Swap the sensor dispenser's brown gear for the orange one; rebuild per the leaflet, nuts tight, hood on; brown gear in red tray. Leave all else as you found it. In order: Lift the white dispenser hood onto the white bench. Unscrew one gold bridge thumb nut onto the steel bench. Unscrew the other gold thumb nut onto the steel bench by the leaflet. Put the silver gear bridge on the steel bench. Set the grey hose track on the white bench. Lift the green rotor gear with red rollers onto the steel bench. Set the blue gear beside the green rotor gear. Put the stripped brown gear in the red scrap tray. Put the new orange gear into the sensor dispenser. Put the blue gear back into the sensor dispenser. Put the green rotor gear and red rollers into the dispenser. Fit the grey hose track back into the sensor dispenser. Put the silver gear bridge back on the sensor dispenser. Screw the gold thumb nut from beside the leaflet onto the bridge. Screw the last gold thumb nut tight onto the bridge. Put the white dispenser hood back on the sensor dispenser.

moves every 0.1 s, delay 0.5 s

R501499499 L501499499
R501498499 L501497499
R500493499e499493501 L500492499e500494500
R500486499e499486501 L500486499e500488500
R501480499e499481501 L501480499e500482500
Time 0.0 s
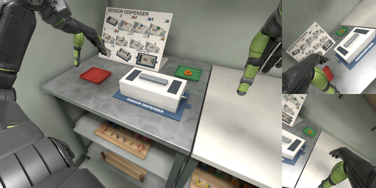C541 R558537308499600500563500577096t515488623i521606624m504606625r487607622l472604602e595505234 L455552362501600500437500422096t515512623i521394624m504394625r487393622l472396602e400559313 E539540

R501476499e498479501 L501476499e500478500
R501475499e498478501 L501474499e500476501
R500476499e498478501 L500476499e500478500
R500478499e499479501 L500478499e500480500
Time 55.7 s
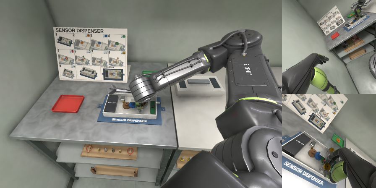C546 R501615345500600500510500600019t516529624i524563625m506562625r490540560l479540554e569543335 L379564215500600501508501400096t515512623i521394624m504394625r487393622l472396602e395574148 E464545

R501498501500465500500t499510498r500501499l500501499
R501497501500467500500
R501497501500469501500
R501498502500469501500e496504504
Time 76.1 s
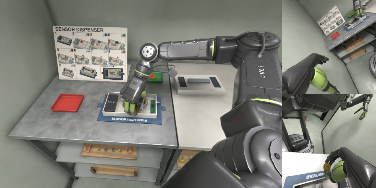C546 R496605331500600500435500424019t514529624i524563625m506563625r490542557l478541552e577542332 L379563215500600501508501400096t515512623i521394624m504394625r487393622l472396602e394573148 E464545

R499542496500509501500e495506504
R500538499500503500500
R500528500500501500500
R500517501
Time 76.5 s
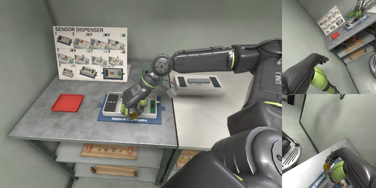C546 R495608326500600500405500468019t514529624i524563625m506563625r490542557l478541552e588545326 L379563215500600501508501400096t515512623i521394624m504394625r487393622l472396602e394573149 E464545

R501509500t501506499i499498500m500497499e500506501
R501503500t501504499i499499500r500500501l500500501
hold
Rt500504499
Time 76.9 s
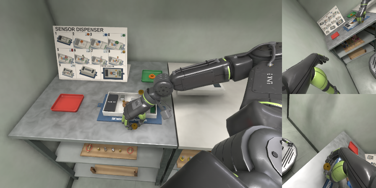C546 R495624324500600499402500481019t514529624i524563625m506563625r490542557l478541552e587547326 L379563215500600501508501400096t515512623i521394624m504394625r487393622l472396602e394573149 E464545

R500500500r500500501l501499501
Rt500503500m500498500l501500501
Rt500501500i500499500m500499500l500501500
Rt500499500i500502500m500502500r500500499l500501499
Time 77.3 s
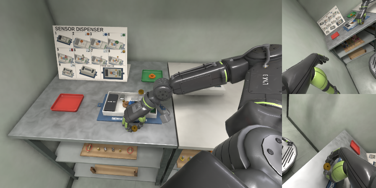C546 R495627324500600500402500481020t515529624i523564625m506563626r490542558l478541552e586549327 L379562215500600501508501400096t515512623i521394624m504394625r487393622l472396602e394572149 E464545

Rt500496500i500504500m500504500
Rt500496500i500505500m500505500
Ri500503500m500505500r500500501l500499501
Rt500499500r500500503l501498503
